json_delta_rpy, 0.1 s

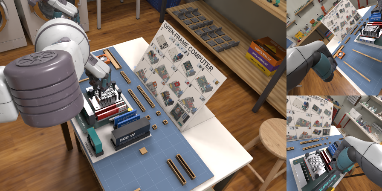R 687 -57 175, 1 0 -100, 65 -76 0, 2, tips 21 43 153, 24 76 155, 9 55 79. L 669 327 184, 0 1 -100, -95 33 0, 0, tips 30 -54 100, 26 -60 154, 8 -54 93. Camera 501 -738 926, 33 58 -75, 91 -41 8

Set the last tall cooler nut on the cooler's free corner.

{"right": {"position": {"x": -2.7, "y": 0.7, "z": -15.1}, "grip": 0.00}}
